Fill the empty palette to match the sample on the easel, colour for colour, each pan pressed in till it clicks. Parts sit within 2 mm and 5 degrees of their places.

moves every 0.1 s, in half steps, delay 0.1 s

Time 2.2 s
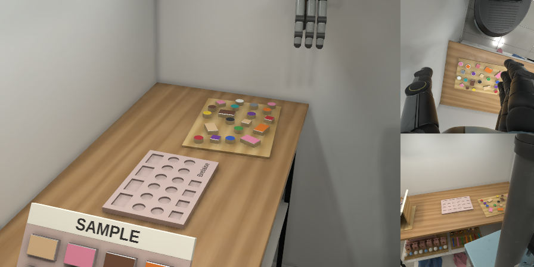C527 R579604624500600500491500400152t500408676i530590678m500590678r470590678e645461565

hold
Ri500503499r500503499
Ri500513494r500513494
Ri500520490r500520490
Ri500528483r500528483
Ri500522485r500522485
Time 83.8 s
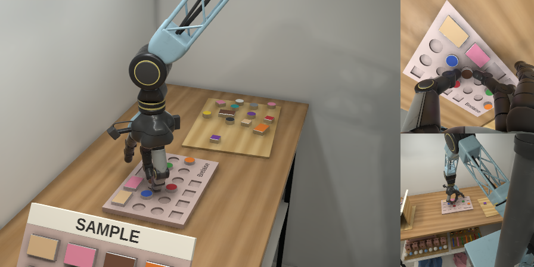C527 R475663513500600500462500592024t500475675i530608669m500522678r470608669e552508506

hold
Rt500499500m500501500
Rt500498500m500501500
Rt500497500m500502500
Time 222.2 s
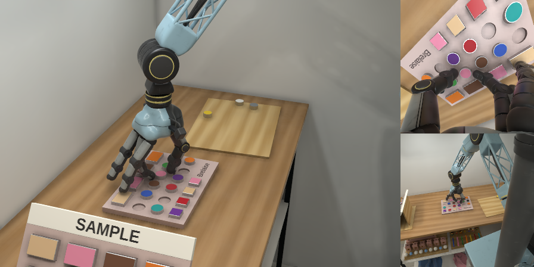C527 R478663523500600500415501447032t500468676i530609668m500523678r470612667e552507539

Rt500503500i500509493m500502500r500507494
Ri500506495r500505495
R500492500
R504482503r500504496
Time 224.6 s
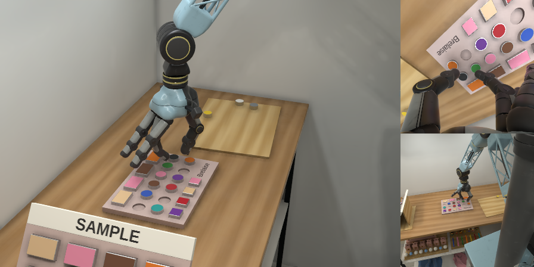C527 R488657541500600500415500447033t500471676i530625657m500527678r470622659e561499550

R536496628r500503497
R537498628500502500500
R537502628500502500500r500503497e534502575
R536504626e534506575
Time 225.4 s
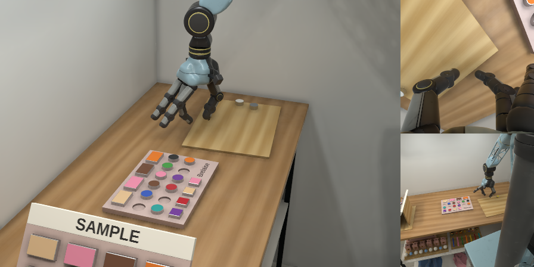C527 R502657593500600500414499450034t500471676i530625657m500527678r470621660e575499579

R527508596502502500500e524516551
R519506566r500503497e515512533
R513502543
R505500519r500503497
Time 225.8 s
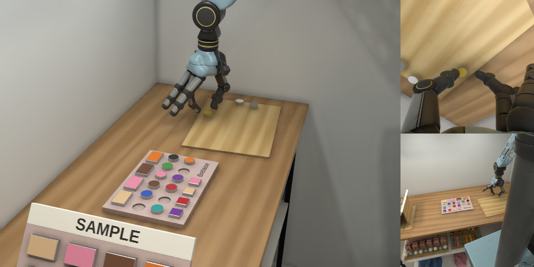C527 R507658613500600500413500450034t500471676i530624657m500527678r470620661e580502590

Rr500503497
Rr500503497
Rr500506494
R502502500
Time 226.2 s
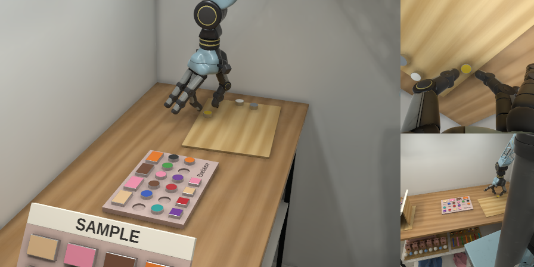C527 R508658615500600500413500450034t500471676i530624657m500527678r470618663e581503591

R502506500
R502514500
R502524500
R502532500
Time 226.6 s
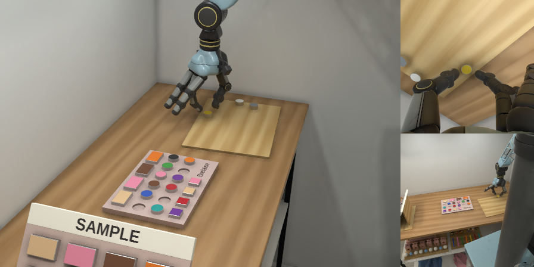C527 R508660615500600500413500450034t500471676i530624657m500527678r470619662e580503591

R502530500
R500520500500500500500
R500512500
Rt500501500m500499500
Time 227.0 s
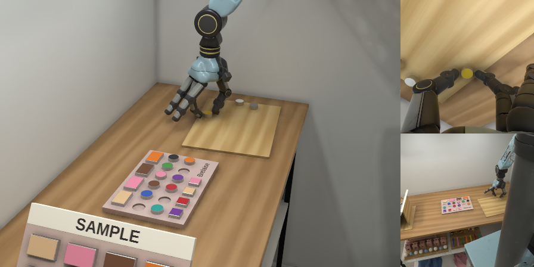C527 R508664616500600500413500450034t500471676i530624657m500527678r470619662e578506592

Rt500504500m500496500
hold
hold
Rt500504500m500496500
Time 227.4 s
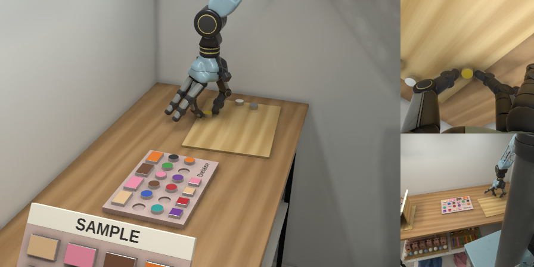C527 R509664616500600501413500451031t500472675i530624657m500525678r470619662e578506592

Rt500504500
R500510498498500500500m500496500
Rt500504500
Rt500504500m500496500
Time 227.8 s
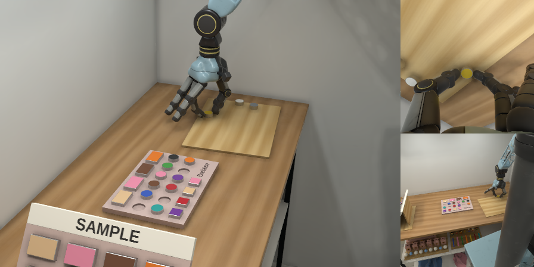C527 R509664616501600500413501451027t500473676i530624657m500523677r470619662e578506592

Rm500500501
Rt500502500i500499501m500498500
R498512498t500503499i500494505m500496499r500502498
Ri500493506r500500499
Rt500504499i500492506m500495499r500499501
Ri500492506m500496499r500499500
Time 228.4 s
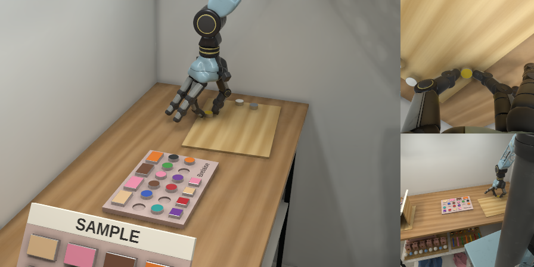C527 R509664616501600500413501451025t500473676i530620661m500521677r470617664e578506592

Ri500492506r500501499
Ri500493505
R498510498t500503500i500497502m500498500r500498501
R498506498t500501500i500502499m500499500r500499501
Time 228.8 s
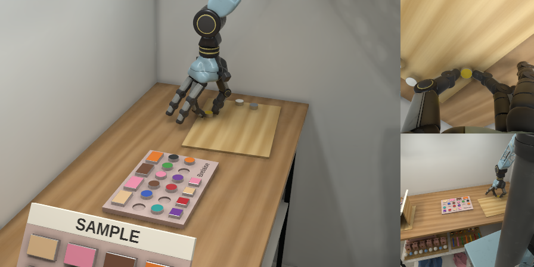C527 R509664616501600501413501451025t500473676i530611668m500521677r470616664e577506592

R498500498t500499500i500504497m500501500
hold
R500500498t500499500m500501500
Rt500498500m500501500
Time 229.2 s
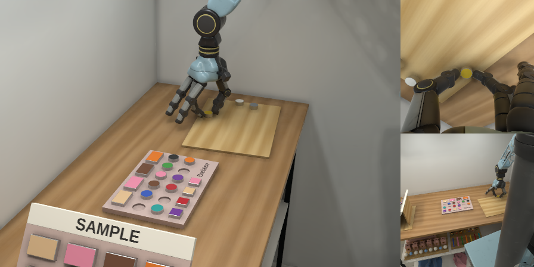C527 R508664616501600500413501451027t500472676i530613666m500522678r470615665e578506592

Rt500497500m500502500
R500498500
R500484500t500497500
R500470500t500499500i500503498m500503500r500502498
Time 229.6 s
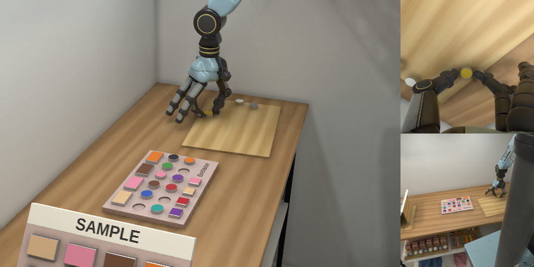C527 R509664616501600500413500451031t500470676i530614665m500524678r470615665e578506593

R500470500t500501500i500507495r500506495
R498480498i500508494m500503500r500508494
R498492498i500507494r500507494
Rr500504496
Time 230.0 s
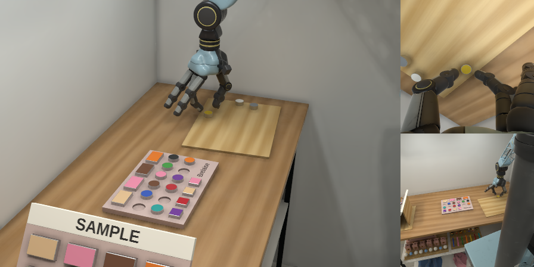C527 R508659615500600500413500450034t500470676i530620661m500527678r470622660e580503591

Ri500503497r500503497
Rr500503497
Rr500503497
R502506502r500503497
R504514503r500503497
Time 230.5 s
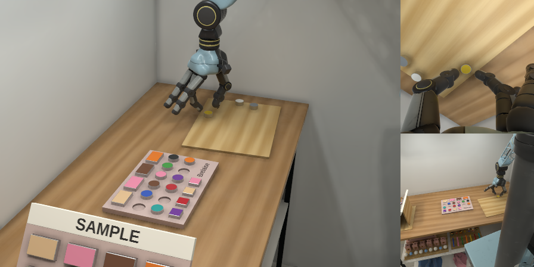C527 R508659615500600500413500451034t500470676i530624657m500527678r470619662e580503591

R504526503r500503497
R504532503r500503497
R502528500r500503497
R502520500
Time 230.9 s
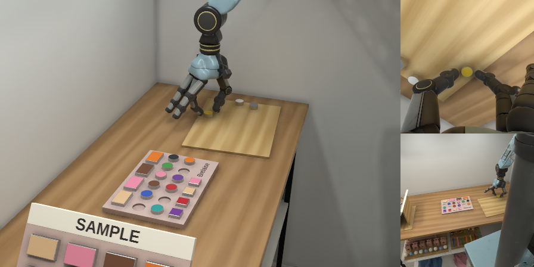C527 R509663616501600500413500451034t500470676i530624657m500527678r470617664e579506593

R500512498r500505496
Rm500500501
R500512498500500502500t500501500i500499501m500498500r500508493
Rt500503500i500495504m500496500r500502498
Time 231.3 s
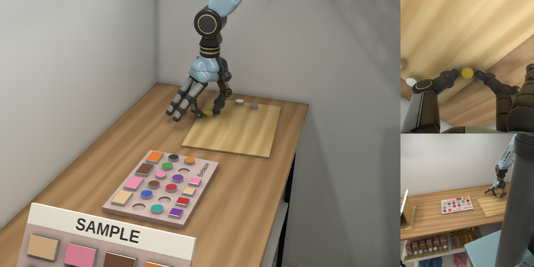C527 R509664616501600500413501451034t500470675i530624657m500527677r470618663e578506592

Ri500494505r500498501
Ri500493506r500497502
R498508498t500503500i500494505m500497500r500499501
R498504498i500493505
